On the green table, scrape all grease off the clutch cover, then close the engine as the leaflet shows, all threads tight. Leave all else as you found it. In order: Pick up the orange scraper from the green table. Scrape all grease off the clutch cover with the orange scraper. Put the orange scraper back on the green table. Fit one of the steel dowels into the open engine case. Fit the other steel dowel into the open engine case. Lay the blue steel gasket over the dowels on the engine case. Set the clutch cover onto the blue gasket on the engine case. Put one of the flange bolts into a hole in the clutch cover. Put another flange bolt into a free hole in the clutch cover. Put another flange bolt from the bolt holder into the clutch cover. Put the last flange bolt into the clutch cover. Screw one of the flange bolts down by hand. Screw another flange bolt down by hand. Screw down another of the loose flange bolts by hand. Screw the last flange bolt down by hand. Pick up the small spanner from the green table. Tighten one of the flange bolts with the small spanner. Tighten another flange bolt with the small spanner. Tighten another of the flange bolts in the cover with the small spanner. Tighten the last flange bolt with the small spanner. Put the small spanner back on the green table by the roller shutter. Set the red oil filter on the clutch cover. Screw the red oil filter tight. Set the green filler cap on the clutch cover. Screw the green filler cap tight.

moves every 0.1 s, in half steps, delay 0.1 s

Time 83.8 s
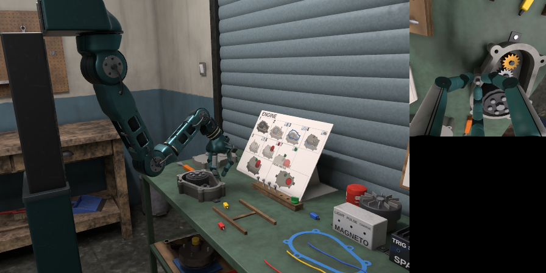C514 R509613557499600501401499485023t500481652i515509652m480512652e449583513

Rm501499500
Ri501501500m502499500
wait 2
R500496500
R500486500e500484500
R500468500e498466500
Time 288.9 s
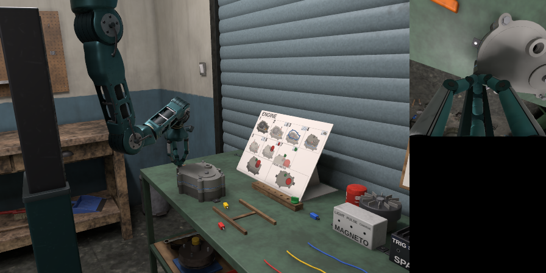C514 R468602568500600499546499411000t500492653i507504654m495503652e435561502

R502504504500400502500t500512493i484491489m513493492
R500518502500444502500t500513493i483490489m514492491
R500524500500500500500t500508495i489494493m508495495
R500520498498562500500t500504498i494497497m503498499
R500520498498604500500t500511494i486492491m511494494
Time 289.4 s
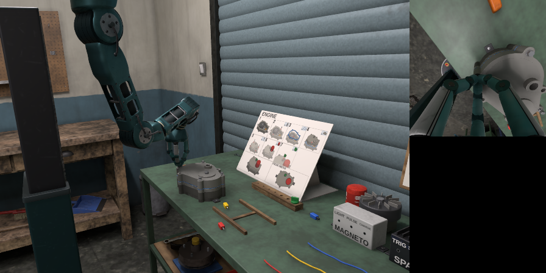C514 R468603569501600501581500442000t500492653i506504654m495503651e442558509

R500518498498620500500t500515491i481489486m515491490
R498518498498622502500t500511494i486492491m510494495
R498518498498620502500t500509496i489493493m507496497
R498512498500602500500t500510496i487493493m509495497
R496500500500560498500t500509496i489493494m507496498
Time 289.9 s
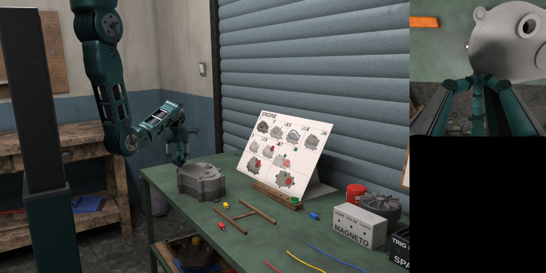C514 R469604569499600499489499401000t500492653i507504653m495503650e432561499

R496492500500508500500t500508496i490494494m506496498
R498492500500446500500i489494494
R502494500500402500500t500509495i488493493m509495495
R502498500502384500500t500510495i487493492m510494494
R502498502502380500500t500511494i486492491
